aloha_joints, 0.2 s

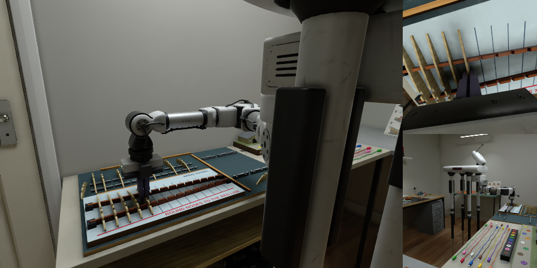R joints 33 90 -90 123 -90 90 -89, 595 194 52, 0 0 -100, -1 -100 0, 4. Torso joints 644. Base. Camera -5 346 388, 84 -49 -24, -51 -86 0
[0.577, 1.562, -1.562, 2.152, -1.577, 1.578, -1.557, 0.03, 0.644, 0.000, 0.000, 0.000]

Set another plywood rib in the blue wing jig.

[0.578, 1.562, -1.565, 2.155, -1.580, 1.575, -1.556, 0.14, 0.643, 0.000, 0.000, 0.000]
